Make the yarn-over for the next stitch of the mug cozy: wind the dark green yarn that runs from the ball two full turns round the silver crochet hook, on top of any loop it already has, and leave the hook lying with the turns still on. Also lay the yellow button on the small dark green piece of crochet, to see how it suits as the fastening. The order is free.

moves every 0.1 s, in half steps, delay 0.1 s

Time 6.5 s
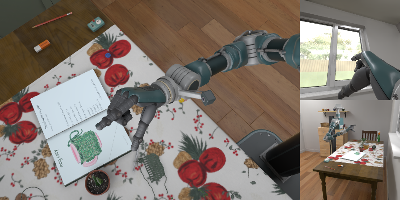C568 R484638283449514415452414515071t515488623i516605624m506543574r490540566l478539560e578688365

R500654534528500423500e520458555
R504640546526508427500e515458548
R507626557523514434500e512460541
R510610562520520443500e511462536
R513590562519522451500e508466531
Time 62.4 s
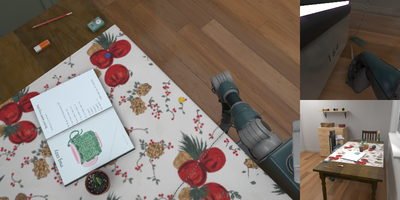C568 R596918342526587459416500446000t517540606i520551607m506544568r490541560l478541555e580802391

R500510497
R500498500t501505498i500496498
Rt501508497i501493496m500500499r500501499l501500499
Ri501492495m500500497r500501498l500501498
Rt502507496r500501497
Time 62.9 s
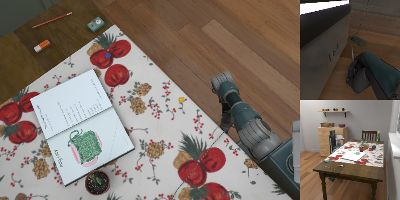C568 R597918342526587459416500446000t517541605i519551607m506544567r490541560l479541554e580803391

Ri502493495m500500497l500501498
Rm500501498r500501498l500500498
R494500502500498500500t501502499i501498498m500500497r500501498l500501498
R484498509503490500500t501499500i501501500m500501498
R477498516505482504500t501498500m500500501r500500501l501500501
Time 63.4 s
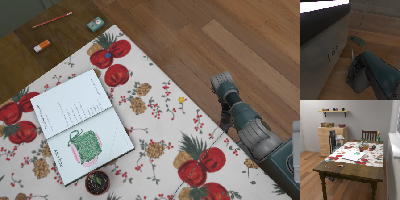C568 R596918342526587459416500445000t517541605i520551607m506545563r490543556l478542551e580803391

R476498518504478502500m500499503r500499503l501498502
R475500516503478500500m500499504l501498503
R471502514503478500500t500504498i500497498m500499503r500499503
R471502511501480502500t501507497i501494497m500500501r499500500
R471502511501482502500t501508496i500493496m500500499r499501498l500501499
